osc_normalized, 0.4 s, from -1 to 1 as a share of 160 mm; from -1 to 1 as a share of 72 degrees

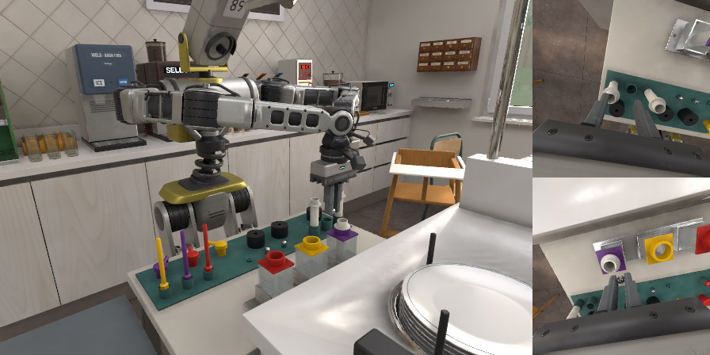R 471 99 968, -1 0 -100, 2 -100 0, 13. L 333 280 967, 0 0 -100, 2 -100 0, 44. Base. Camera 977 -457 1279, -78 56 -30, 59 81 -2

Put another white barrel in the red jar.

[0.095, 0.091, 0.004, 0.000, 0.000, 0.000, 0.82, -0.092, 0.101, -0.054, 0.000, 0.000, 0.000, 0.21, 0.000, 0.000, 0.000]
